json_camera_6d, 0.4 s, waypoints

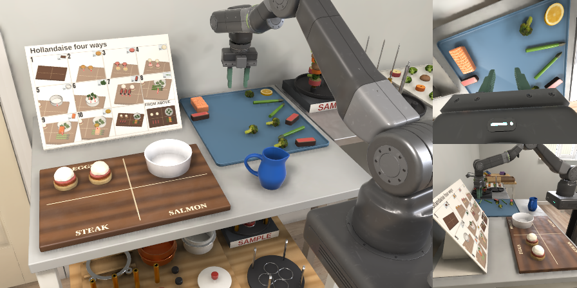R 72 -205 1393, -3 81 58, 99 -5 11, 43. Base. Camera 696, 3 -83 -55
{"arm": {"position": [0.072, -0.205, 1.393], "rotation": [-0.123, -0.582, 0.804, 0.992, -0.051, 0.115], "gripper": 0.043}, "base": [0.000, 0.000, 0.000]}

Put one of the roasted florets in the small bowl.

{"arm": {"position": [0.121, -0.228, 1.469], "rotation": [-0.186, -0.591, 0.785, 0.981, -0.064, 0.185], "gripper": 0.043}, "base": [0.000, 0.000, 0.000]}
